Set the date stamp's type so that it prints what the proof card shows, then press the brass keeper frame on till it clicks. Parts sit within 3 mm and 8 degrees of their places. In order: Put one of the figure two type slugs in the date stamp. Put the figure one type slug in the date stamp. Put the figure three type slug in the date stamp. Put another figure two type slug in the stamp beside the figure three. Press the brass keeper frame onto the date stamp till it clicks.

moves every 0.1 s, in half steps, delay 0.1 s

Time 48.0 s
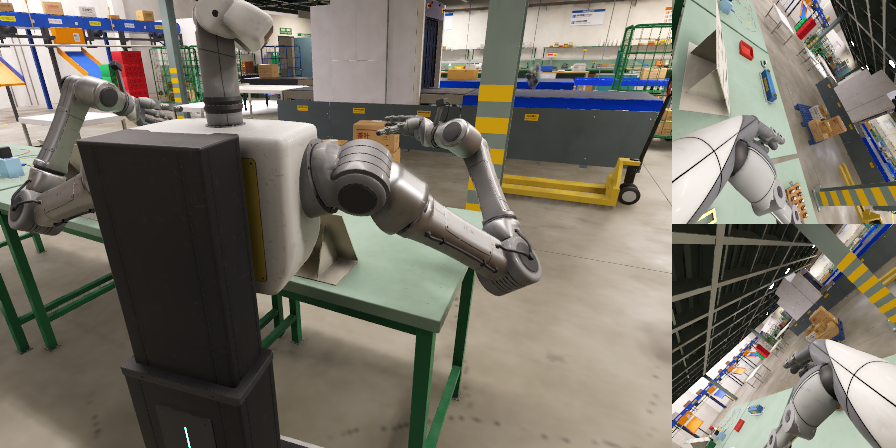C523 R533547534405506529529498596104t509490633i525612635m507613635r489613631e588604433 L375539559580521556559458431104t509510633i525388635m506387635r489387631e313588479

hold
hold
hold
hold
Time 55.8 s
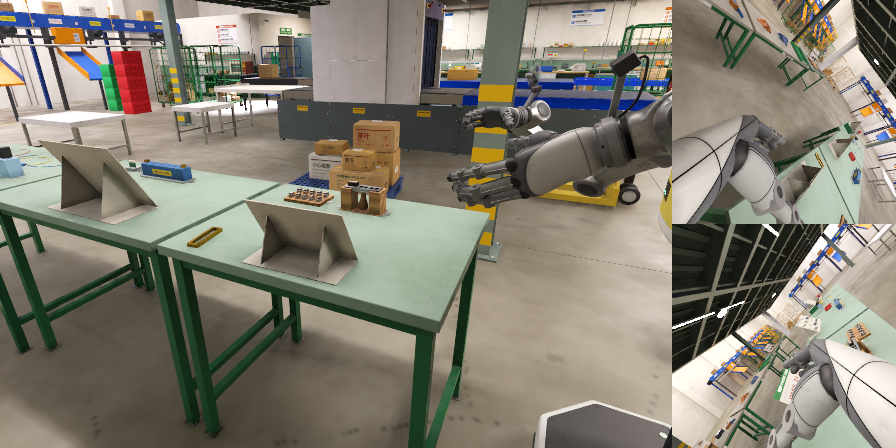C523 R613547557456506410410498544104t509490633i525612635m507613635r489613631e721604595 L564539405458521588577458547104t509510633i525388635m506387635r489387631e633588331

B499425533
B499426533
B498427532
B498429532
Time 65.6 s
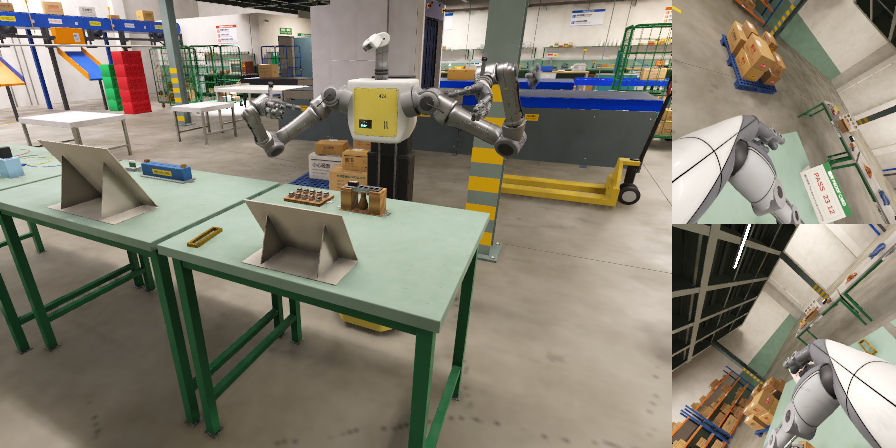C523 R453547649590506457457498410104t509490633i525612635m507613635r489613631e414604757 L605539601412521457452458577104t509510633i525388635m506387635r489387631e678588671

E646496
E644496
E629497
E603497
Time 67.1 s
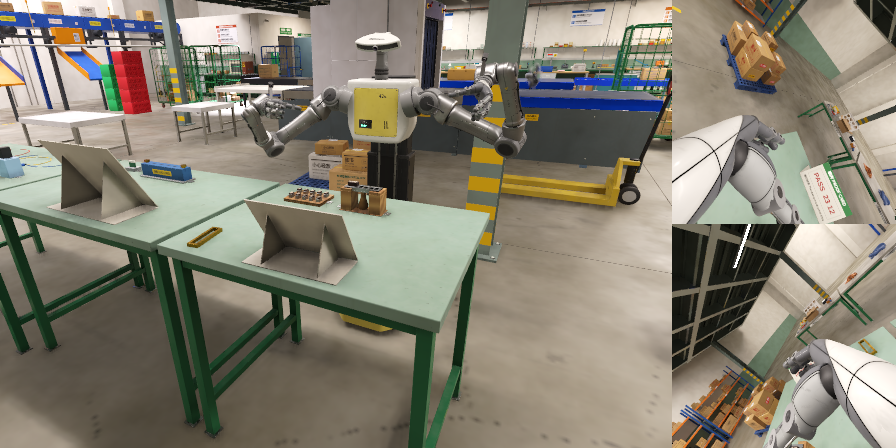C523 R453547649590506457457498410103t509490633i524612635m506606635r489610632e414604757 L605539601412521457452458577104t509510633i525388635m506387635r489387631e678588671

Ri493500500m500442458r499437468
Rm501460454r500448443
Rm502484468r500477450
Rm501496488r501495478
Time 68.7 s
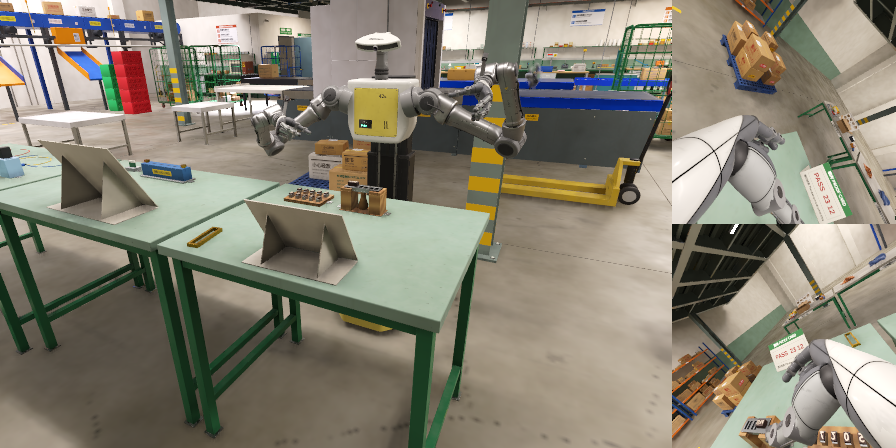C523 R466575643583538459457498410038t512511634i517583635m507547580r489543572e412602758 L605539601412521457452458577104t509510633i525388635m506387635r489387631e678588671

R540580487517502534500t502510500i500496500e496490469
R542582486518502531500t502509500i500497500
R540582487518502531500t500497500i500499500r500500499
R538582488517500534500t500509499i501486498m500500498r500501498
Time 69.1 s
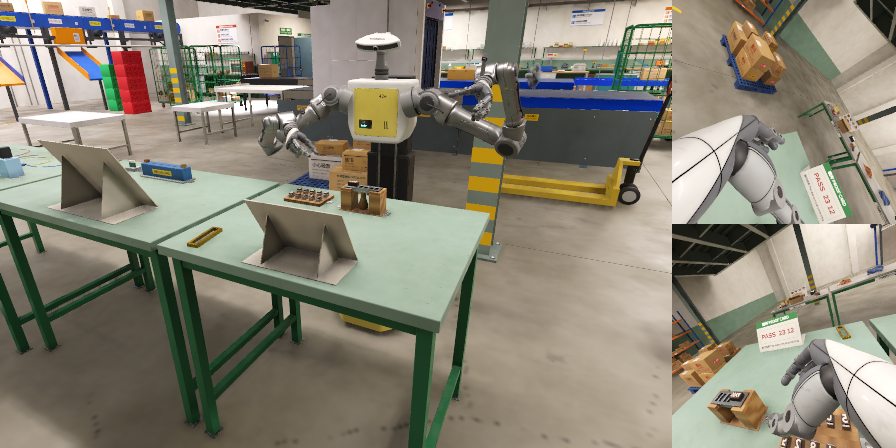C523 R474594640571561464456499410027t514520634i517579635m507547580r489543572e412601751 L605539601412521457452458577104t509510633i525388635m506387635r489387631e678588671

R532580488515500530500t500499500i500499500m500499500r501500500
R525576492513502527500t500504500m500500501
R518564496512502519500i499506501r500500501e517516476
R511548499505500511500
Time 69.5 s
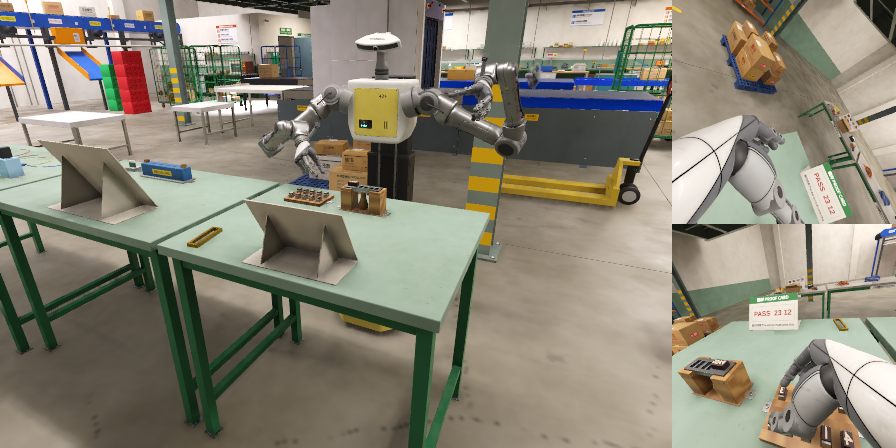C523 R479611638558576471455500411023t514523634i517577635m507547580r490543572e415603744 L605539600412521457452458577104t509510633i525388635m506387635r489387631e678588671

R504534503
R502524504
R499516503
R499512503
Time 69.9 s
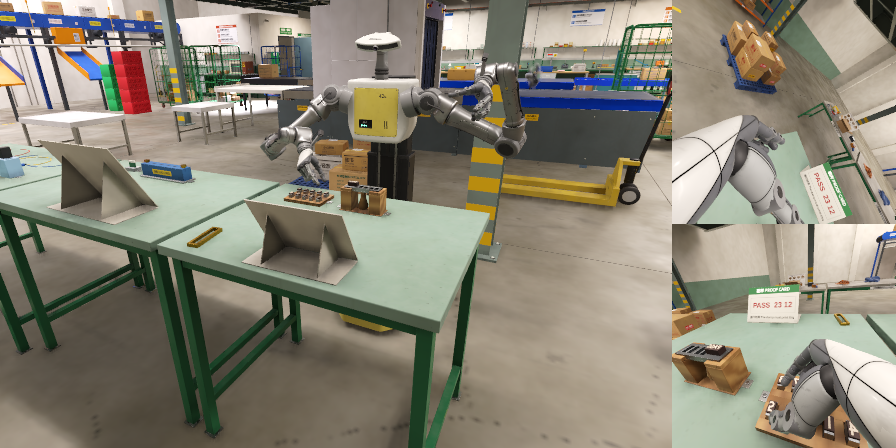C523 R480617638557577472456500410023t514523634i516578635m507547581r489544572e417605745 L605539601412521457452458577104t509510633i525388635m506387635r489387631e678588671

R499506503
hold
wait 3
R497498504
R498496505
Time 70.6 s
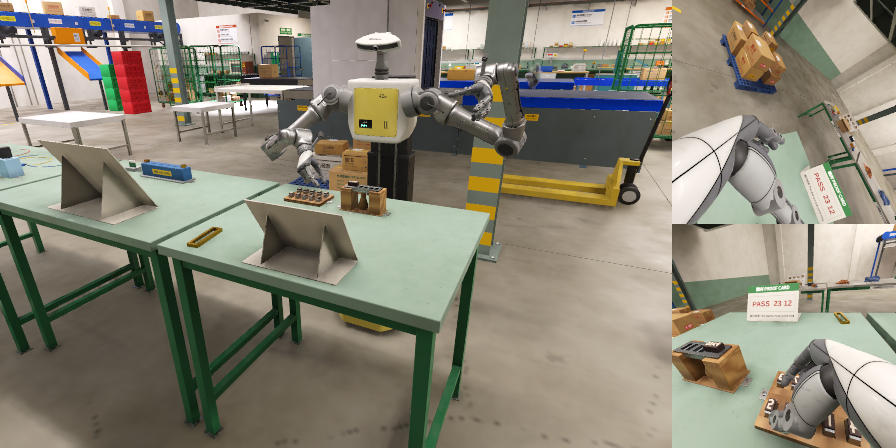C523 R480618638557577472455500410023t514523634i516578635m507547581r489544572e417606745 L605539601412521457452458577104t509510633i525388635m506387635r489387631e678588671

hold
R499498503
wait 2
R495506503
R488520504
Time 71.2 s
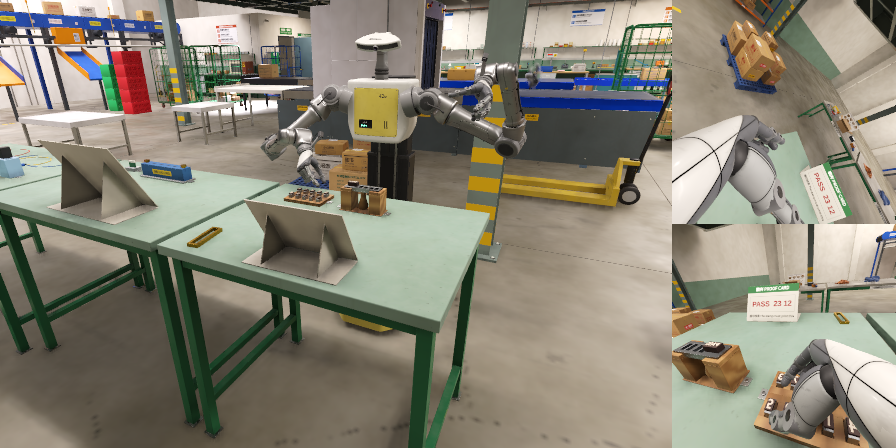C523 R480619638557577472455500410023t514523634i516578635m507547581r489544572e417606746 L605539600412521457452458577104t509510633i525388635m506387635r489387631e678588671

R488530504
R493534504
R497530504t500502500i500499500
R499522503t500507499i500494499m500500499r500500499
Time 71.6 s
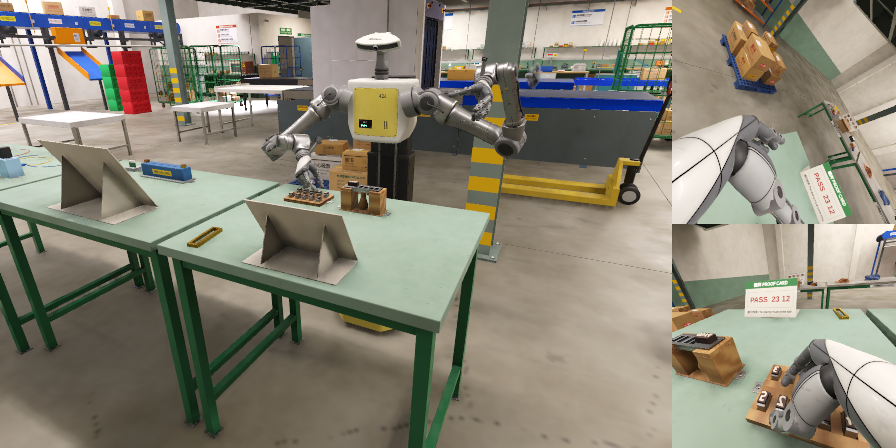C523 R478626638557577472456500410023t514524634i516578635m507547581r489544572e417608749 L605539601412521457452458577104t509510633i525388635m506387635r489387631e678588671

R499516503t500502500i500498500m500500499
R499510503t501503500i500496500m499500500
R499506503t501505501i500495501m500500501
Rt501508500i500491500r500500501
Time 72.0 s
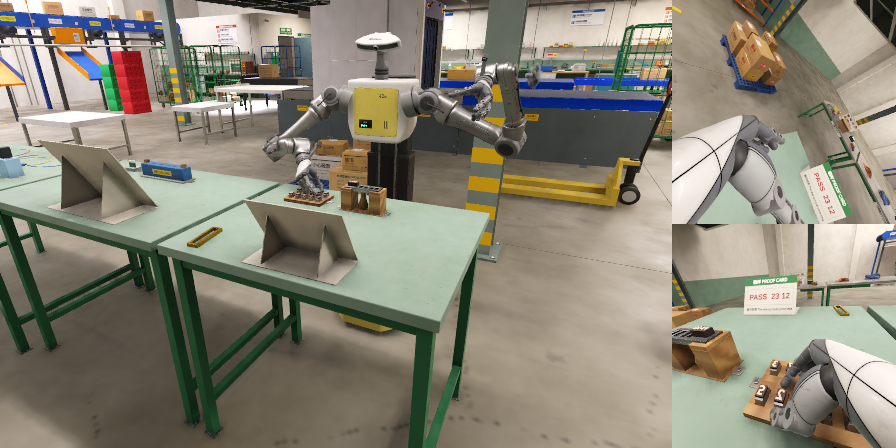C523 R478628638557577472456500410015t515529634i517573636m506547580r489544571e418608750 L605539601412521457452458577104t509510633i525388635m506387635r489387631e678588671

Rt500502500i500496500
Rt501507498i501492497m500500498r500500499
Rt501512497i502487496m500500496r500500497
Rt501508498i501493498
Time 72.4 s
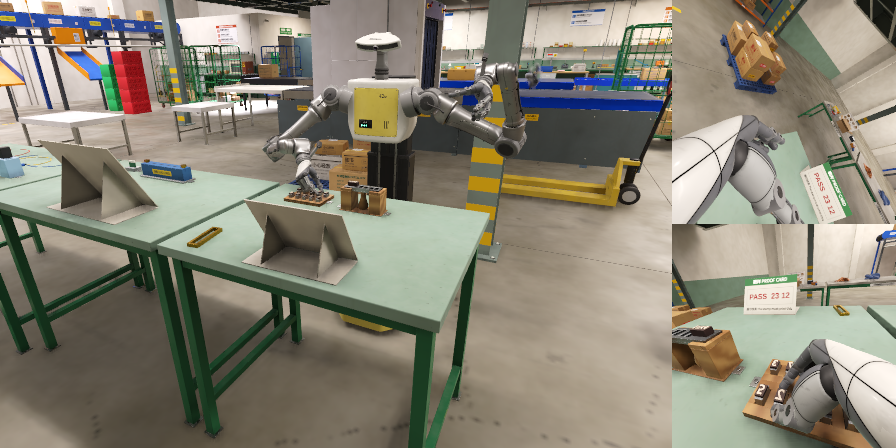C523 R478628638557577472455500410011t515531634i517569635m507547578r489544570e418609750 L605539601412521457452458577104t509510633i525388635m506387635r489387631e678588671

Rt500507498m500500497r500500497
Rt500507498m500500497r500500497
R499492503t500507498m500500497r500500497
R499484503t500507498m500500497r500500497
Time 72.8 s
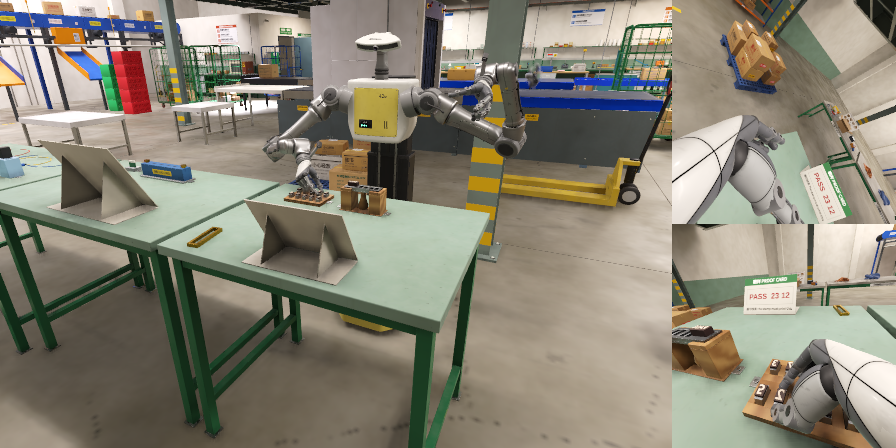C523 R478628638557577472455500410011t515531634i517569635m507547575r489544567e418609750 L605539601412521457452458577104t509510633i525388635m506387635r489387631e678588671

R501464502t500507498m500500497r500501497e496492484
R504440498500500500500e493484472
R518424487503500501500t500507498m500500497r500501498e495476445
R541422471506500504500t500508498i500492498r500501498
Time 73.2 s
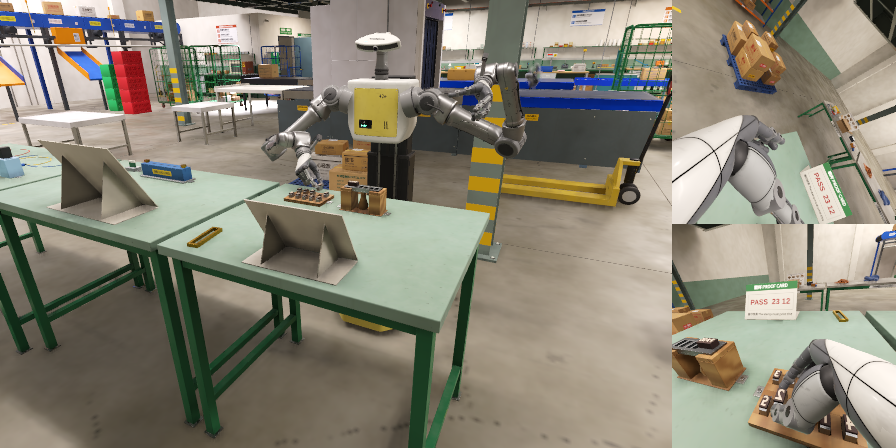C523 R479617637556578472455500411011t515531634i517569635m507547571r489545563e417605744 L605539601412521457452458577104t509510633i525388635m506387635r489387631e678588671

R561426456507500505500t501510498i501491498m500501498r500501498
R570430447507500505500t501512497i502489497m500501498r500501498
R573434446507500505500t501513497i502487496r500501499
R575438445508500507500t501514496i502485495e552458376
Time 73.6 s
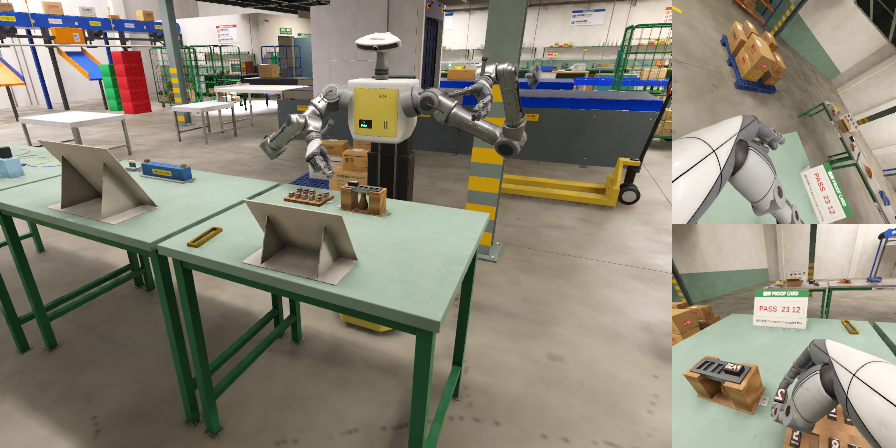C523 R494603626553581476455504411011t516532634i517569635m507548568r489546561e422597718 L605539600412521457452458577104t509510633i525388635m506387635r489387631e678588671

R578448441508500507500t501516496i502484495e564460381
R583462438509500504500t501516495
R587478437509502504500t501516495
R589488436507502505500t501516495e583464412
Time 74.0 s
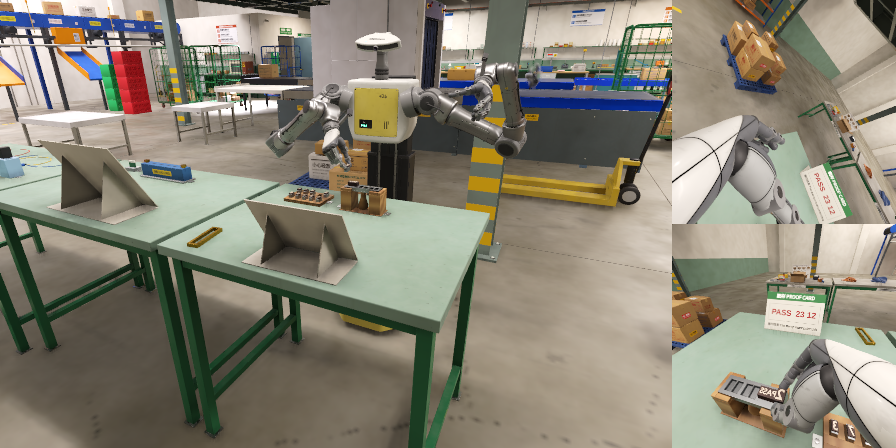C523 R511595612550585482454509411010t516532634i517569635m507548568r489546561e436588694 L605539600412521457452458577104t509510633i525388635m506387635r489387631e678588671

R587494437505500506500t501516496e587470423
R581498439505500506500t501516496e585470433
R566506449504500503500t501516496e566468449
R547514465501502502500t501516495e538470468
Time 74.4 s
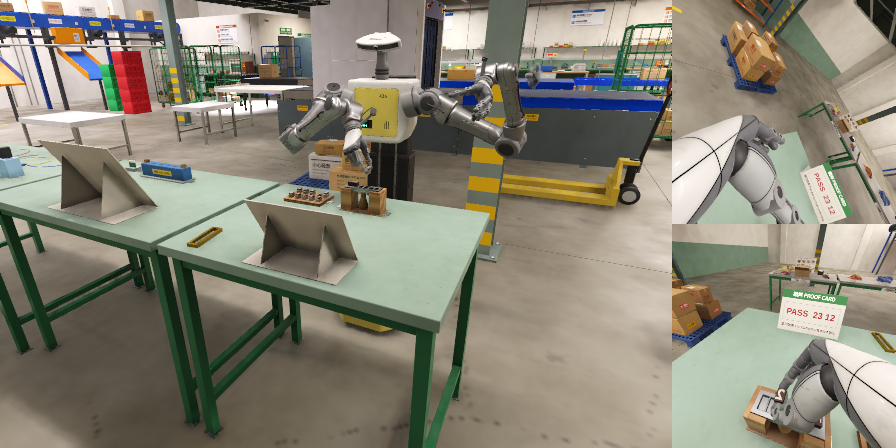C523 R529595599547588488454512412010t516532634i517569635m507548568r489546561e453581680 L605539600412521457452458577104t509510633i525388635m506387635r489387631e678587671

R526520480t501516495e516478483
R512522492t501516495e504490494
R502518499499500498500t501516495e497494499
R498512501t500513496i502486496e494492501
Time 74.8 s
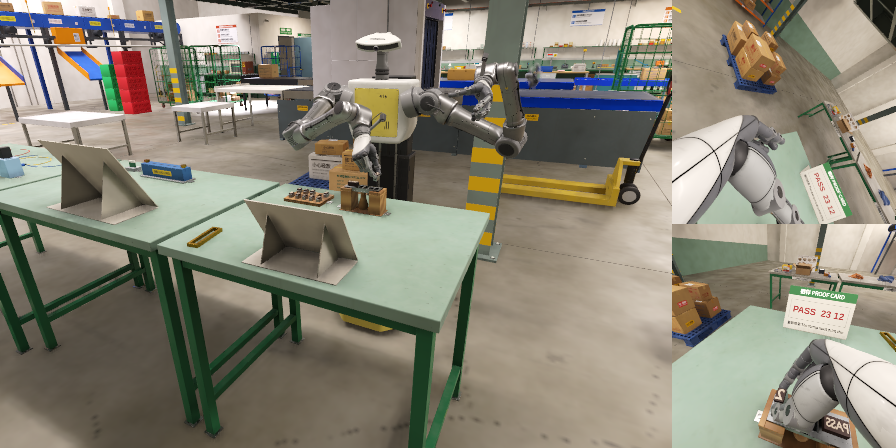C523 R533600596546588487454511412010t516532634i517569635m507548568r489546561e455578678 L605539601412521457452458577104t509510633i525388635m506387635r489387631e678587671

R499506503t500508498i501492498m500501499r500500499e496492500
R499502503t500506498i501493498
Rt500506498m500500501r500500501
Rt500507498r500500501
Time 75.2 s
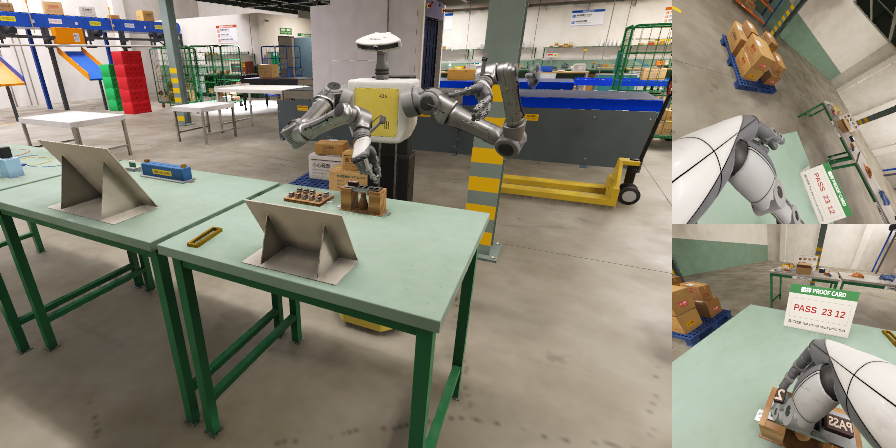C523 R533601596546588487454511412012t515531634i517569635m507548568r489546561e454577678 L605539601412521457452458577104t509510633i525388635m506387635r489387631e678587671

Rt500507498i501494498
R496504502t500507499
R496514500t500507499
R496518502t500507499
R497516504t500507498
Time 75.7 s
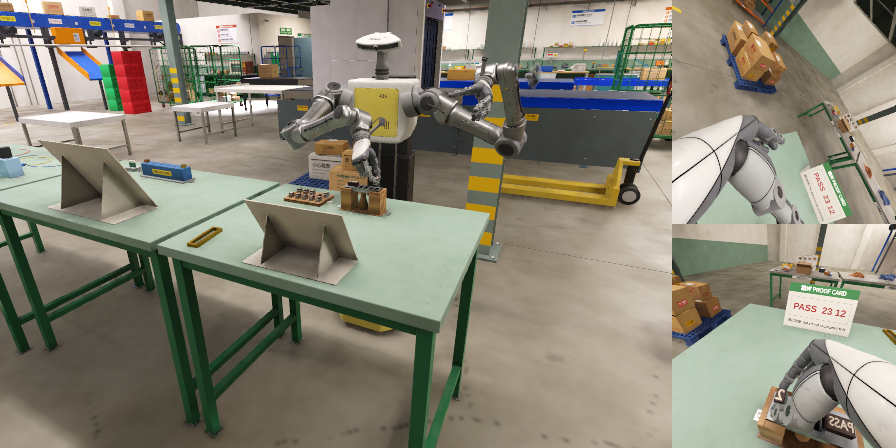C523 R532604596546588487454512412012t515531634i517569635m507548569r489546561e454578678 L605539601412521457452458577104t509510633i525388635m506387635r489387631e678587671

R499514503t500507498i501493499
R499512503t500507498
R500508500t500507499
R501504497t500507499
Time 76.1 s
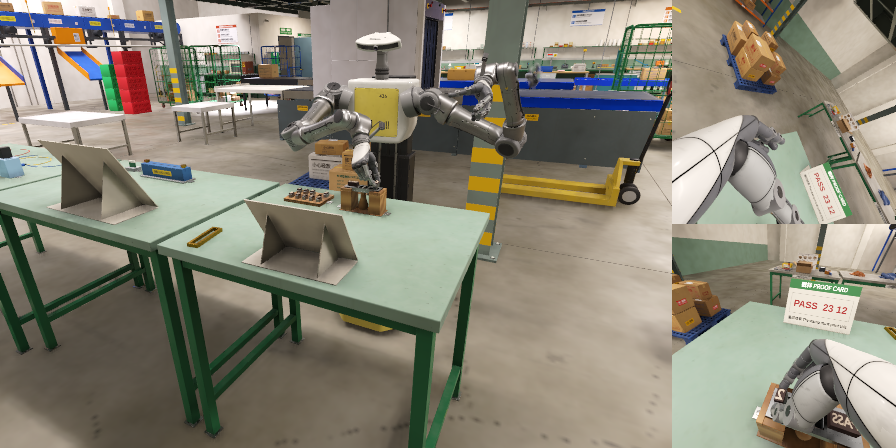C523 R532607595546588487454512412011t515532634i517570636m507548569r489546561e454579679 L605539601412521457452458577104t509510633i525388635m506387635r489387631e678587671

R500502500494500496500t500507498
R496504504482500491500t500508498
R492506511475500486500t500508498
R491508513473500482500t500510498i501493498
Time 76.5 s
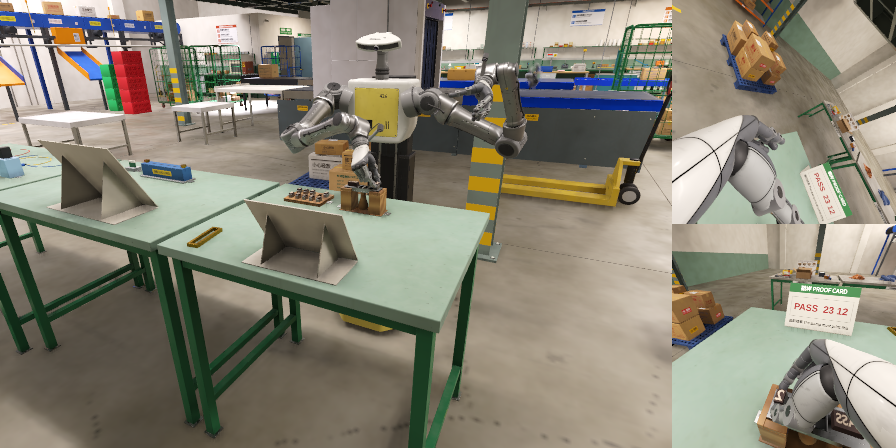C523 R532608595551583478454505411012t515531634i517569635m507548569r489546561e451584683 L605539601412521457452458577104t509510633i525388635m506387635r489387631e678587671

R494506510480500487500t500512497i501491497m500500499
R496502506t500513496i501489496
Rt500511497i501490497r500500499
R499498503499500498500t500507498i501494499
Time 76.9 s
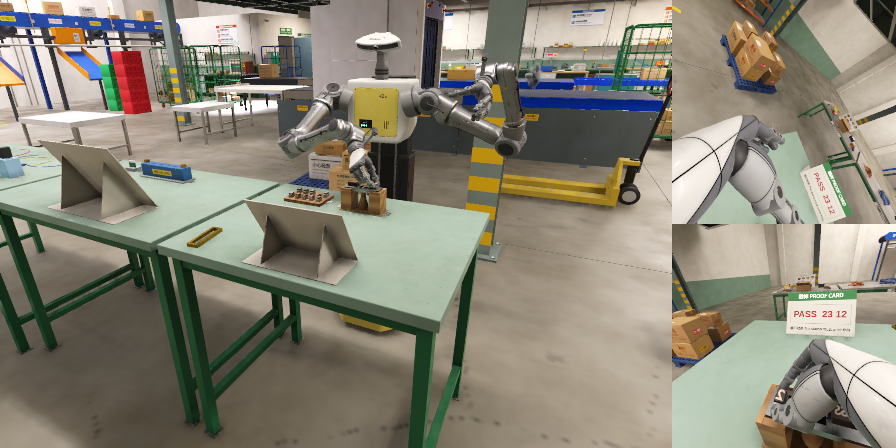C523 R532608596556578471455500411011t515531634i516569635m507548568r489546561e448589687 L605539601412521457452458577104t509510633i525388635m506387635r489387631e678588671

Rt499507498
Rt499507499m500500501r500500501
Rt500503499i500497499
Rt500501500i500500499m500500499r500500499
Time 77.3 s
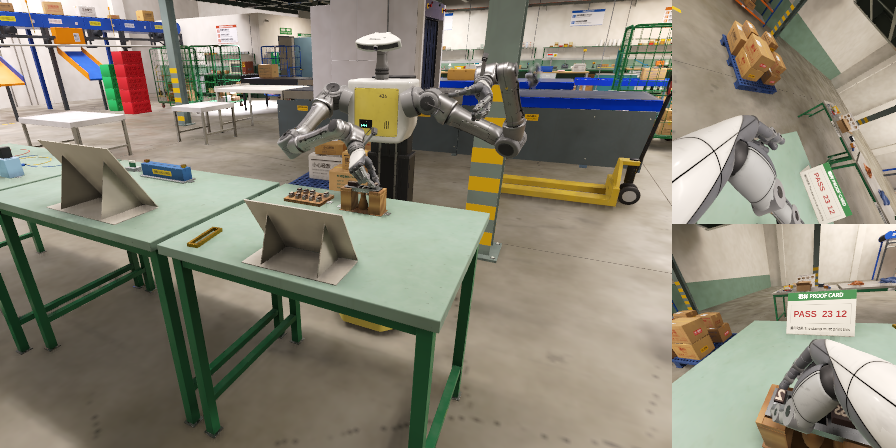C523 R532608596556577471455500411012t515531634i517569635m507548568r489546561e448589687 L605539601412521457452458577104t509510633i525388635m506387635r489387631e678587671

R499496503t500500499m500500499r500500499
Rt500499500i500501500
Ri500501500
Rt500499500i500502500
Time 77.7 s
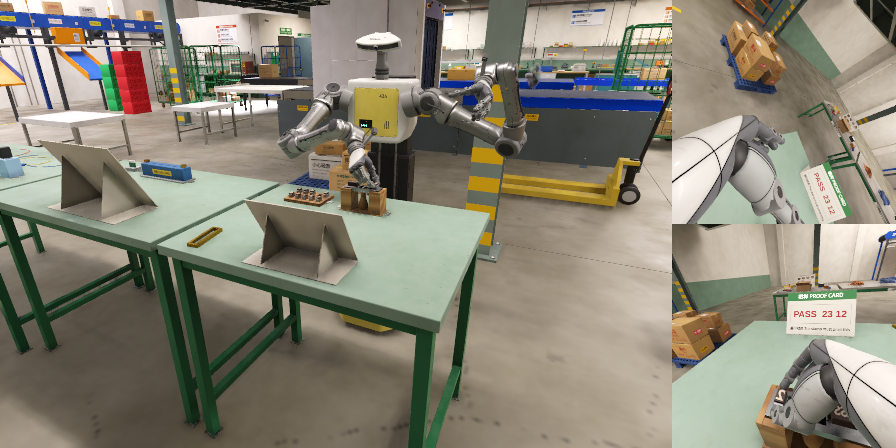C523 R532608596556578471455500411014t515529634i516571635m507548567r489546560e448589687 L605539601412521457452458577104t509510633i525388635m506387635r489387631e678587671

R500492504t499495500i500505500m500500502r500499501
R500484504i500506500m500499506r500499505e506498495
R499466503m500499506r500499507e504490491
R497446504m500500507r500500507
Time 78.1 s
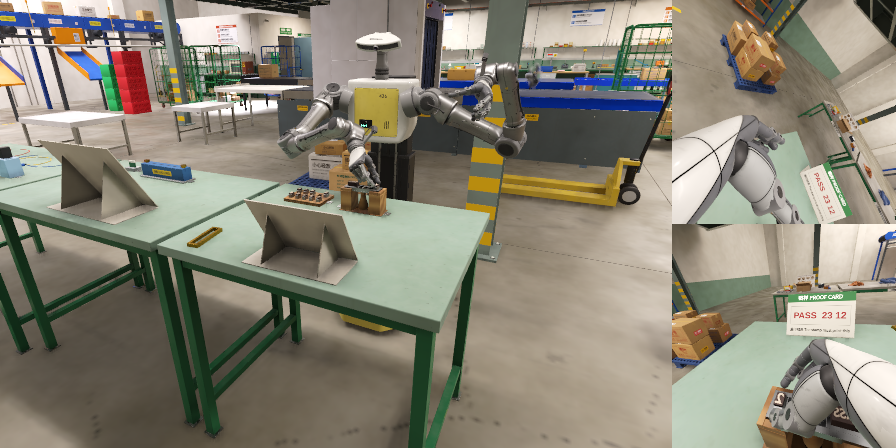C523 R532605596556578471455500411021t514525634i516577635m507547573r489545564e448588686 L605539601412521457452458577104t509510633i525388635m506387635r489387631e678588671

R484444512t500499500m500500506r500499506
R465456529m499500505r500498504
R442472545m499500503
R423488556m500500502e436506550
